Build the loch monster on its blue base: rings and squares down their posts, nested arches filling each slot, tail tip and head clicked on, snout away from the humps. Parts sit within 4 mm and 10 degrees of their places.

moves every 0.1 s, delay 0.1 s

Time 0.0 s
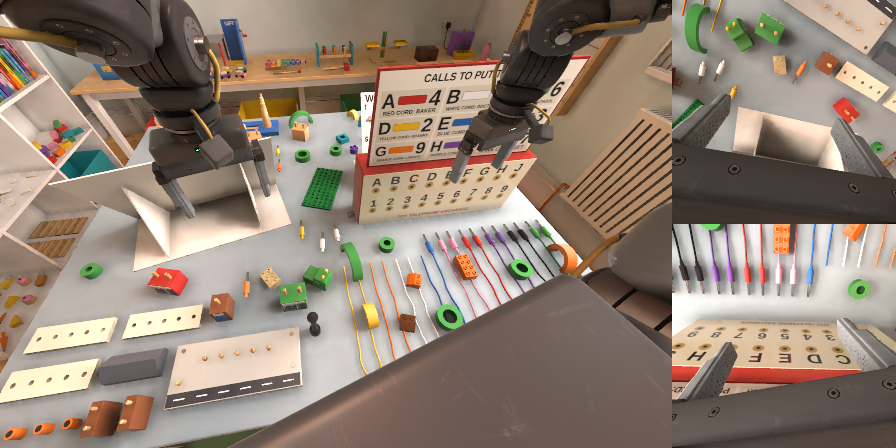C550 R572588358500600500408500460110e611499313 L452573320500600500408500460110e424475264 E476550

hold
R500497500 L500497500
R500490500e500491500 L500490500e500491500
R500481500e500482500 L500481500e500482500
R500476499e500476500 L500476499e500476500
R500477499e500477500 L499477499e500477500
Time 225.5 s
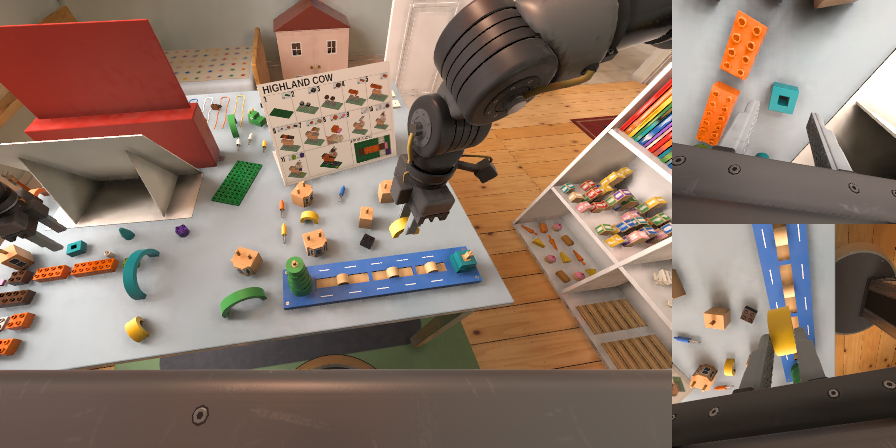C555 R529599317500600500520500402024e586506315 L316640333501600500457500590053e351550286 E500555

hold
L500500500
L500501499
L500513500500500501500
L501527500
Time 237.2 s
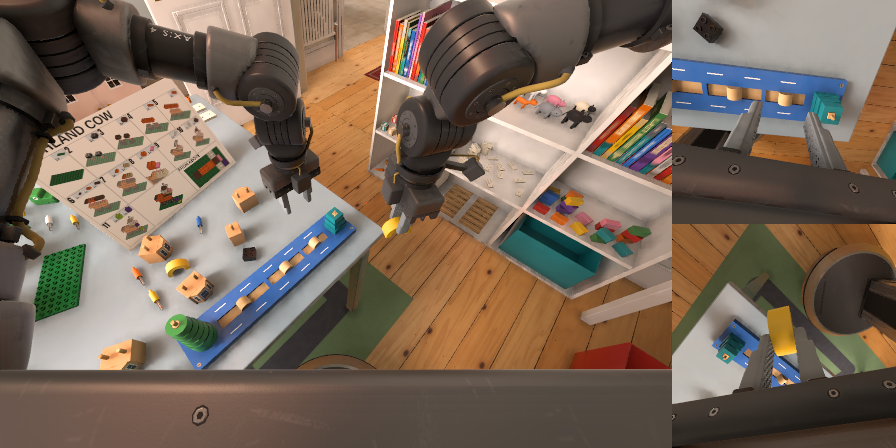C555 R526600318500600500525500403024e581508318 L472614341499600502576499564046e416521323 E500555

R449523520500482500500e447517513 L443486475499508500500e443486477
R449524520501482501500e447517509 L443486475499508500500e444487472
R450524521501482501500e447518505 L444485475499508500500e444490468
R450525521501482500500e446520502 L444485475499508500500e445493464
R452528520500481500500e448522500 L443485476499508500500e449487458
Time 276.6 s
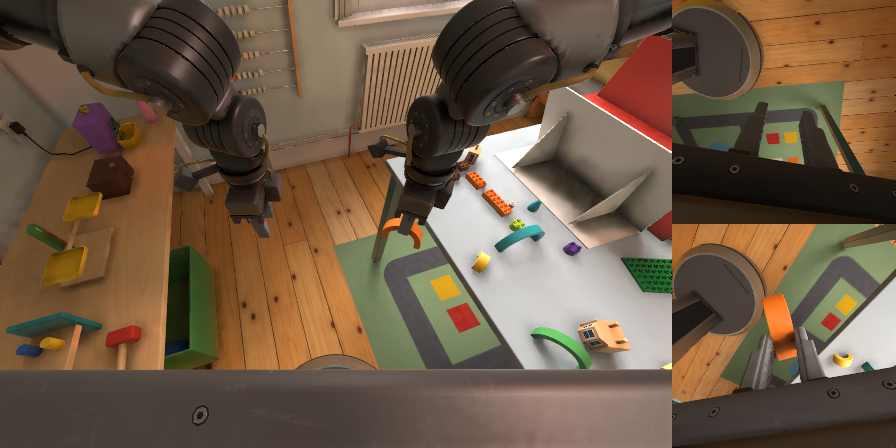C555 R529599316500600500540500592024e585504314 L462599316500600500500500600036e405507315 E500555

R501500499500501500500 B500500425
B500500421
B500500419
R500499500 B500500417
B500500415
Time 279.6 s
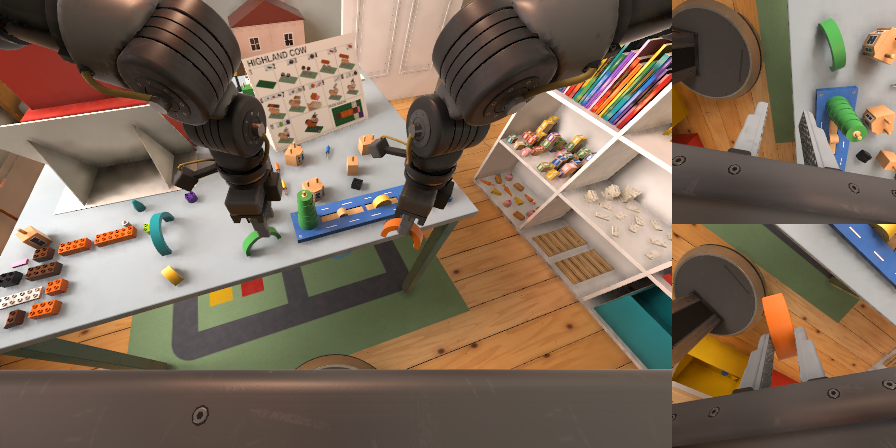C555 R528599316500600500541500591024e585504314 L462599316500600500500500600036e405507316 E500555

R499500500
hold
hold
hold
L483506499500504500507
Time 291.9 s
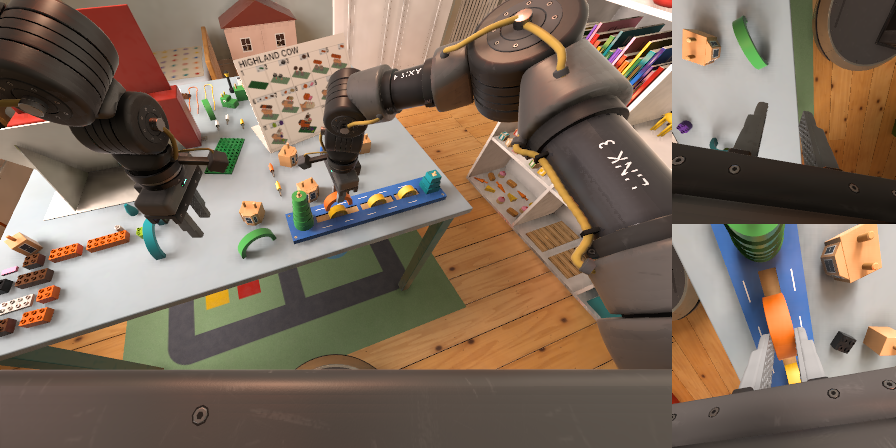C555 R497629362495599513466487593024e548533327 L430599316500600501501501400036e375510300 E500555

hold
hold
hold
hold
hold
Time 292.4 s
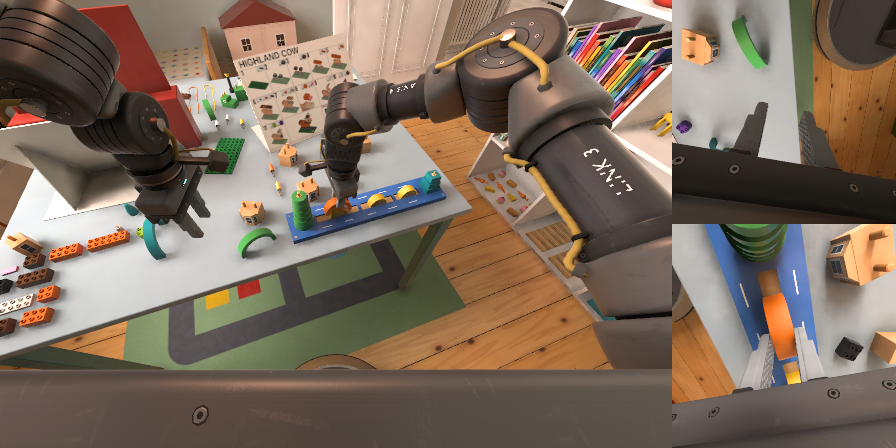C555 R496635362495599513466486593024e547535327 L430599316500600500501500400036e375510300 E500555

R501508501499501500500
R501515501498501500500
R501517501
R500513501
R500507500
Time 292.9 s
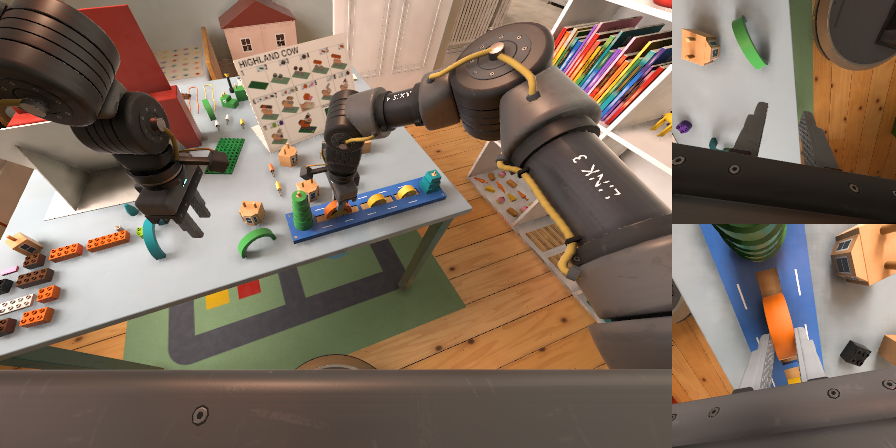C555 R497640363495599511467488593024e546539328 L430599316500600500501500400036e375510300 E500555

hold
hold
hold
R501501500500500500512 L500500500500500500507
hold
hold
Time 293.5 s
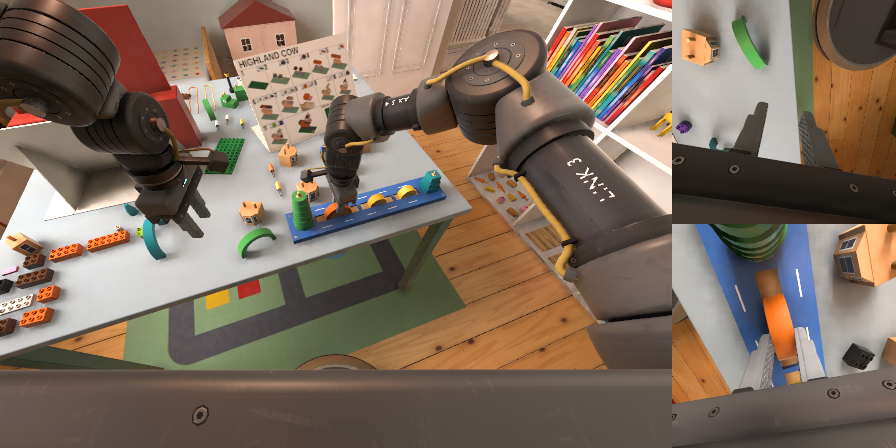C555 R496641363495599511467487593024e546540328 L430599316500600500501500400036e375510300 E500555

hold
hold
hold
R500491499 L502506504500496500500
R500477499 L506517512500489500500
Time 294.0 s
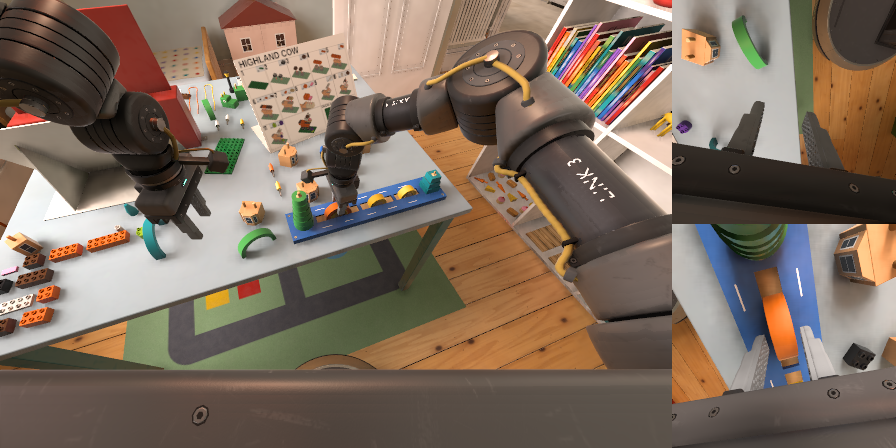C555 R497642363495599511467487593036e546541328 L430599316500600500501500400043e375510300 E500555

R504463494499501500500 L510529521500481500500
R511456485499503500500 L513538527500475500500
R519456474498506499500 L515544531500472500500
R526463464497508499500 L515544531500471500500
R530469457496509499500 L514540528501473500500e520527520
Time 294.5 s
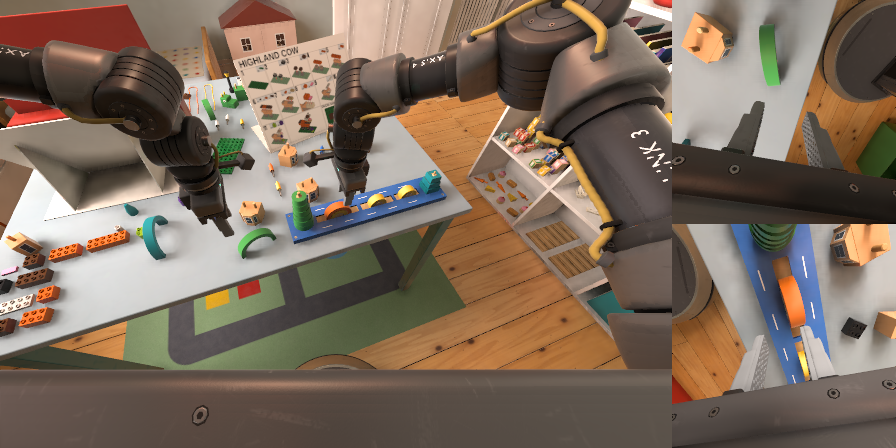C555 R501625357495599511471488595036e554527326 L435614327500600499533500406043e382521311 E500555

R532472454496509499500e535473491 L511533523501478500500
R531473454496509499500 L507521515501486500500
R531473454496510498500 L503509507
R531473454495510498500
R531473455495510499500
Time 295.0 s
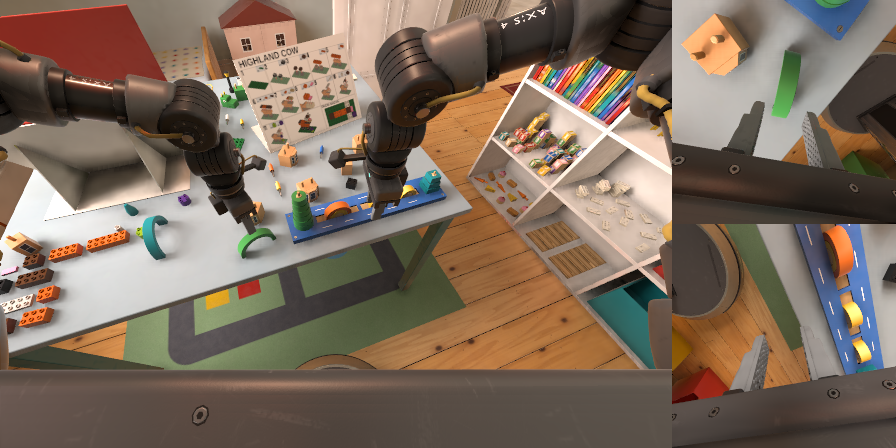C555 R517608333499600505488494599036e572514322 L440628337500600499562500421043e389531318 E500555

R528476460496509499500
R523482468497507499500
R515488478497504499500
R506494489
hold
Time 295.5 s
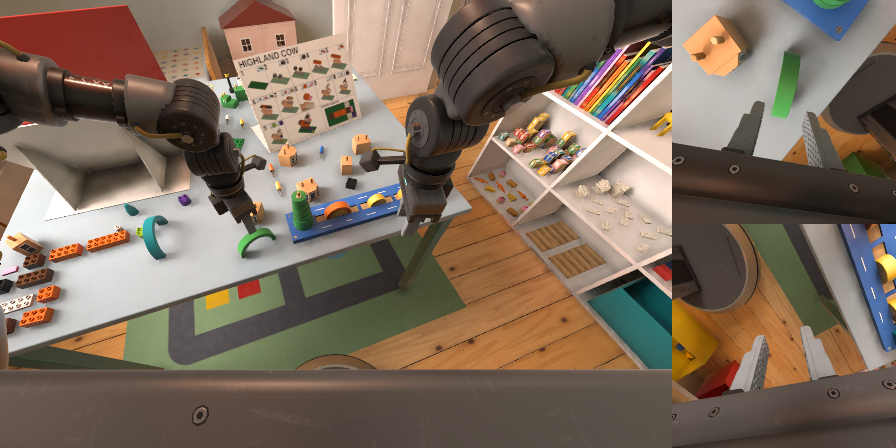C555 R529599317500600501499499600036e585506315 L440628337500600500561500421043e389531318 E500555

hold
hold
L500514499
L500528499
L500535499500499500500
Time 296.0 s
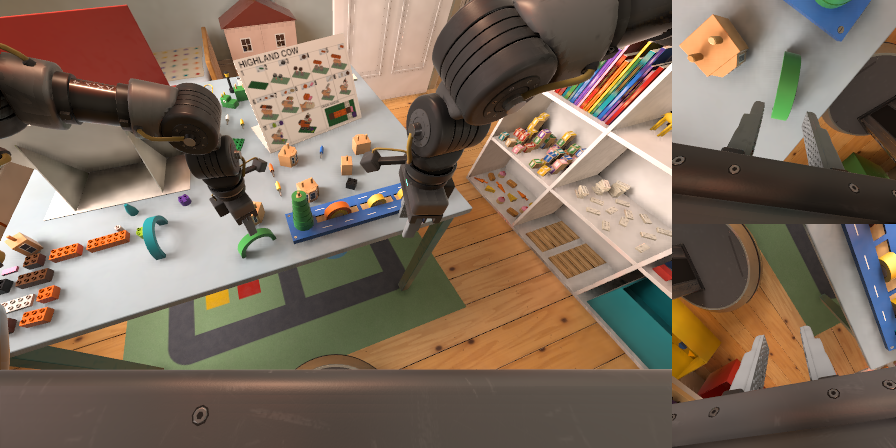C555 R529599317500600500499500600036e585505315 L440632337500600500561500421043e389532318 E500555

L500531500
L500520500
hold
hold
hold
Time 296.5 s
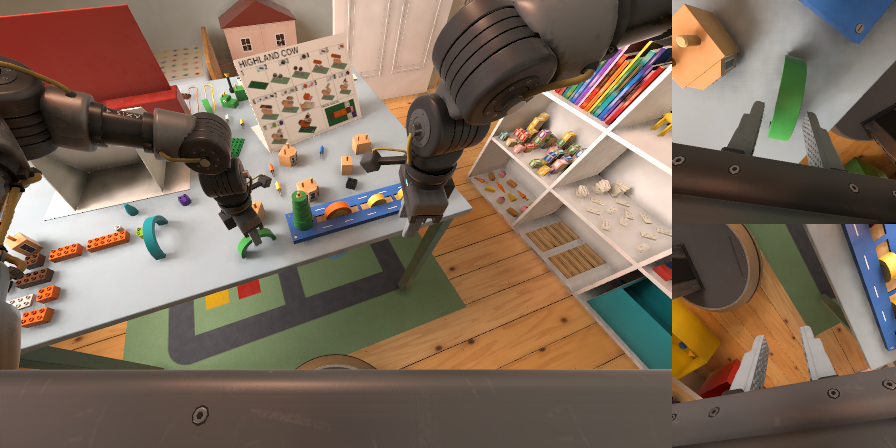C555 R529599316500600500499500600036e585505315 L440642337500600500562500422043e391541320 E500555

hold
L500500500500500500460
L500500499500500500460
L501500499500500500461
hold
hold
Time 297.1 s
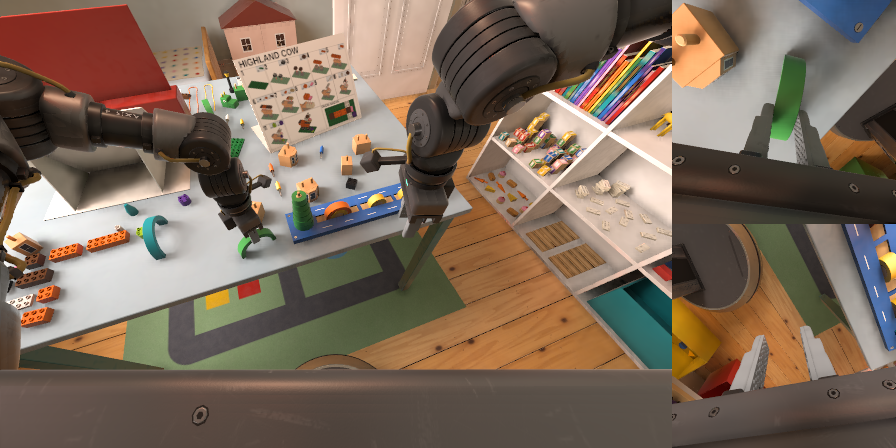C555 R529599316500600500499500600036e585505315 L440642337500600500562500422023e391541320 E500555

hold
L500490500
L500474500
L500456500
L500443500e495458490
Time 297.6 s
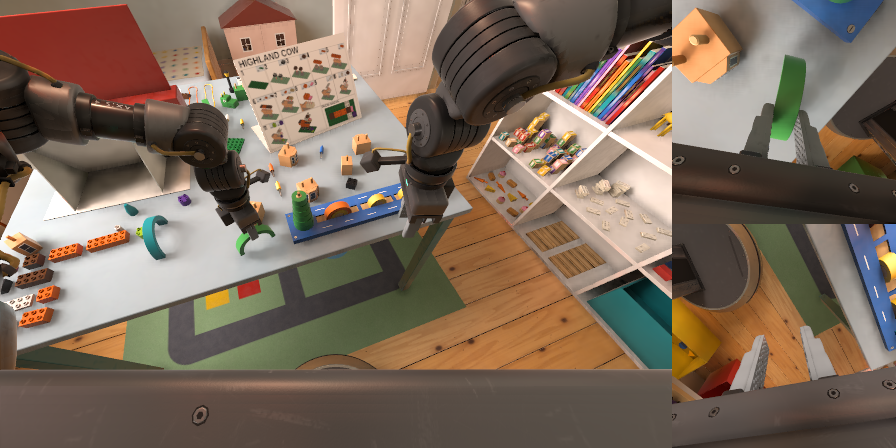C555 R529599316500600500499500600036e585505315 L440638336500600500562500422023e390538319 E500555

Re500497498 L500436500e496454488
L501433501e496453485
L511439505499502500500e509455489
R500500500 L526449512499505500500e529456496
L543463519500507500500e545467505
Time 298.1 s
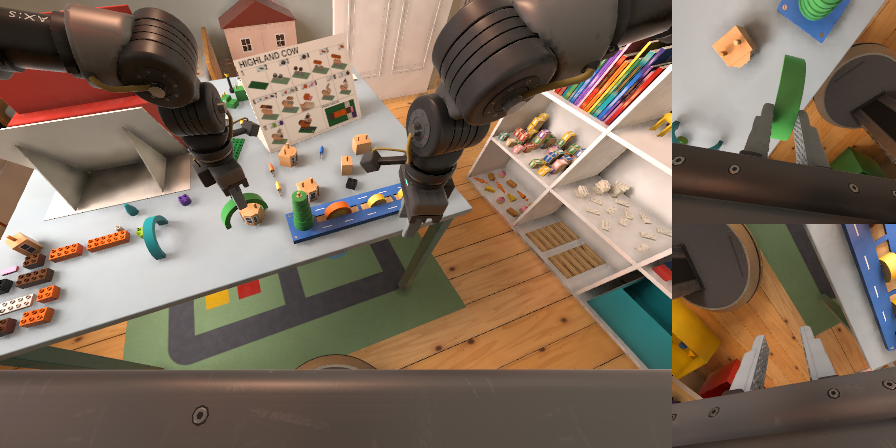C555 R529599316500600500499500600036e585505315 L441607338500600500561500421023e389516313 E500555

L554477524500509500500e555482512
L558488526500509500500e560494515
L559491528500510500500e564497513
L559491527501510500500
L559491527501510500500
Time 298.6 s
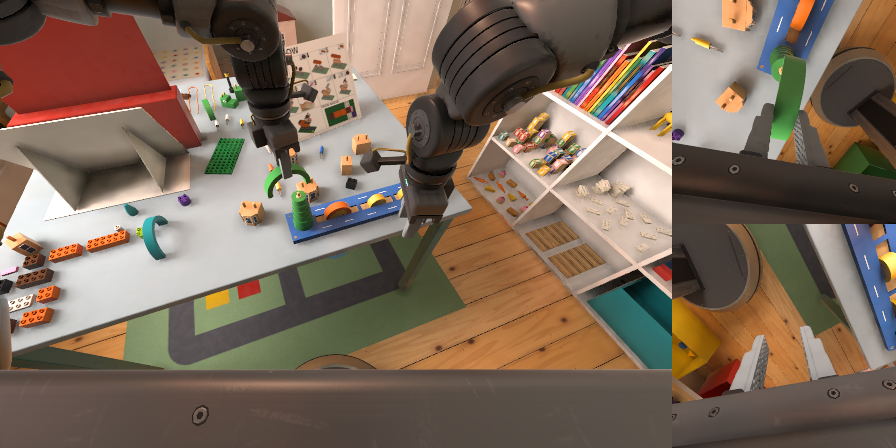C555 R529599316500600500499500600036e585505315 L470595351500600499547499412023e417507318 E500555

L557497525501509500500
L552507523501509500500
L540521518501507500500
L522536511
L507545505
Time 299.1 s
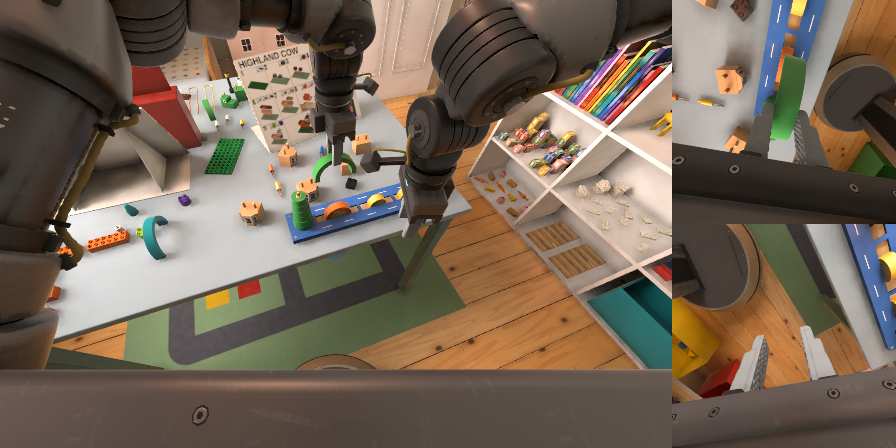C555 R529599316500600500499500600036e584505315 L495598362499600500534500406023e449512319 E500555

L500550502
L499549501500500499500
L499550500
L499546500
L500540500
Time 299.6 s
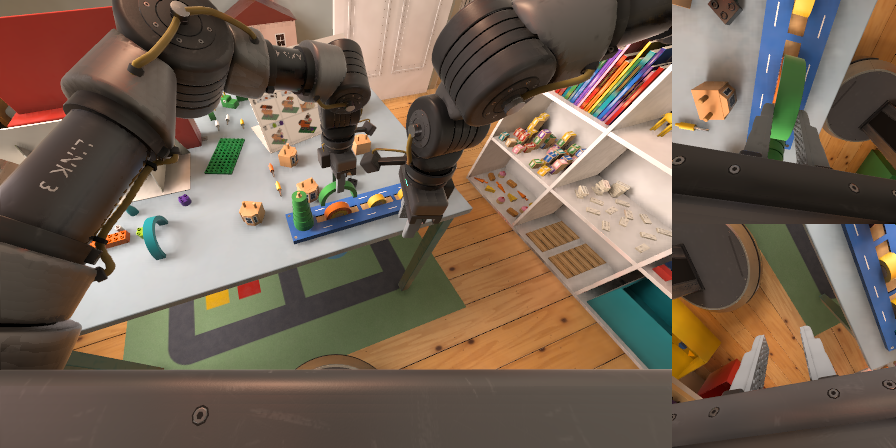C555 R529599316500600500499500600036e585505315 L496623362500600499534499406023e452529324 E500555

L500529499
L499513500
hold
L500499500
hold
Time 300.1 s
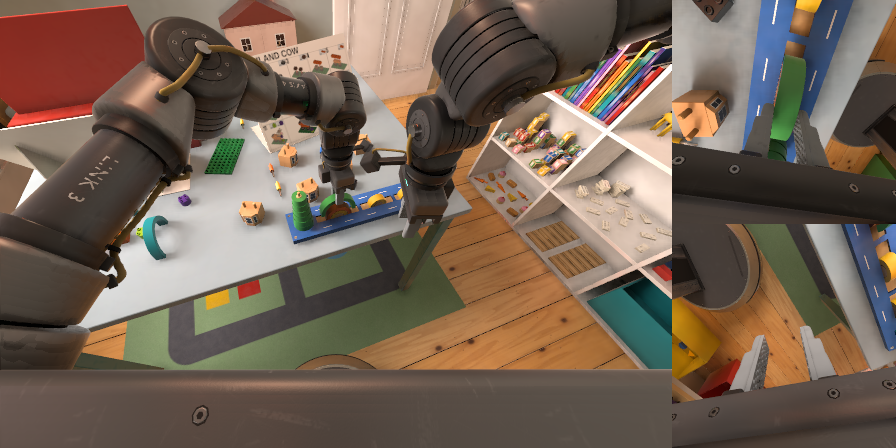C555 R529599316500600500499500600036e585505315 L496633362500600500534500406023e453537325 E500555

L500501500
L500508499500500501500
L500515499501500501500
L501516499
L500512500
hold
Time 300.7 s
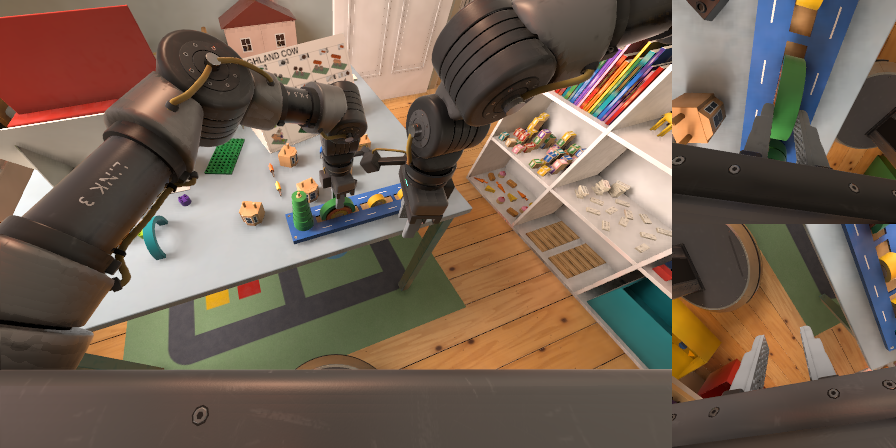C555 R529599316500600500499500600036e585505315 L496638362499600500534501406023e454540325 E500555

hold
L500500500
hold
hold
L500500500500500500520
hold
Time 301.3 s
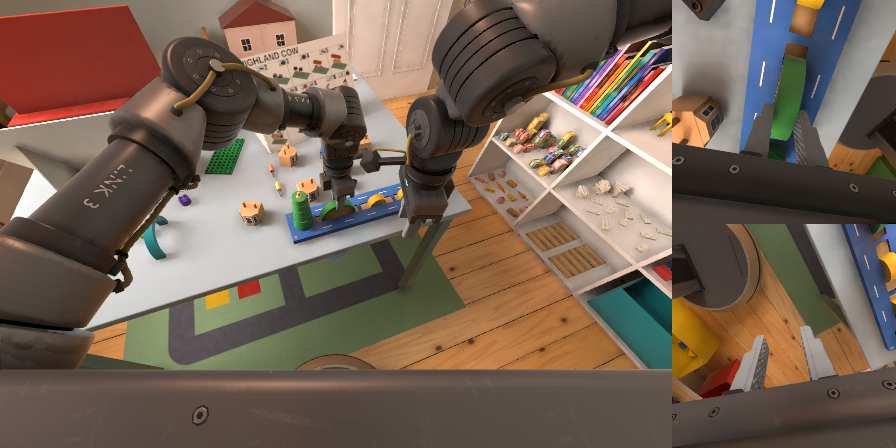C555 R529599316500600500499500600036e585505315 L496639362499600501534501406023e454541325 E500555

hold
hold
L498491501
L496476504
L486469513500496500500
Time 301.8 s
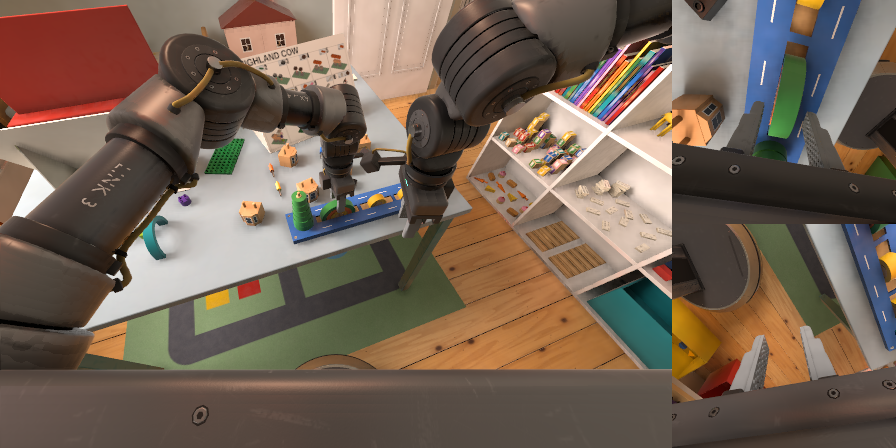C555 R529599316500600500499500600036e585505315 L496637363499600501534501406043e454541325 E500555

L471474525500491500500
L456484533500487500500
L448492533499486500500
L442497524499484500500
L439499510500480500500
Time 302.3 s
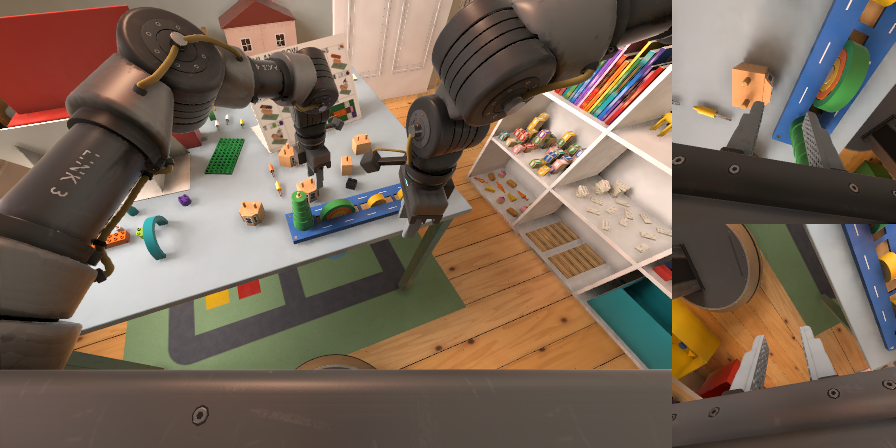C555 R529599316500600500499500600036e585505315 L480627374499600500548501412043e446535326 E500555

L437499497501477500500
L438498488500476500500
L439498482500477500500
L441498479500478500500
L441498478500478500500
